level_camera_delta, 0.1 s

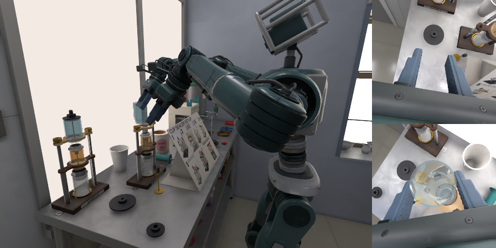R -196 149 878, -52 82 -24, -43 0 91, 59. L -98 145 614, -55 81 20, 34 0 94, 36. Base. Camera 508, 0 26 97, 100 0 0

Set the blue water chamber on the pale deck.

R502499503500500500494 L500500500500500500499 B500500500
